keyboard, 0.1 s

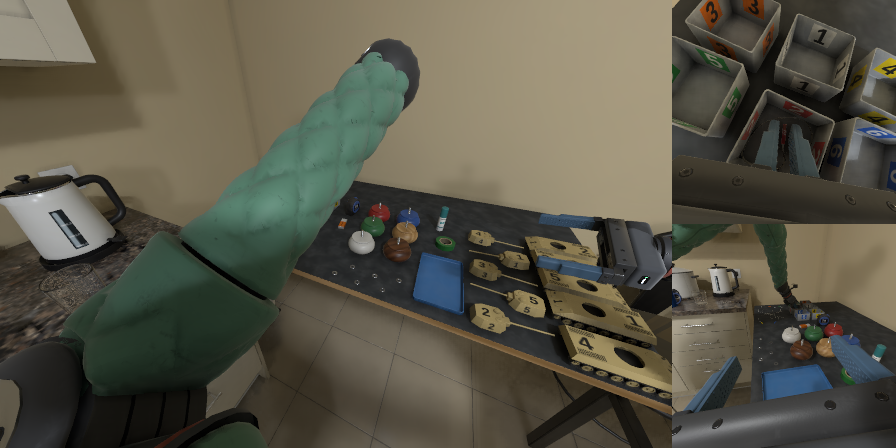R 394 254 338, -79 17 58, 54 -23 81, 110. L -174 467 868, 13 82 56, 97 1 -24, 14. Camera 493, 0 54 84, 100 1 0

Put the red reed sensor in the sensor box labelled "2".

L> a1 r13 s3
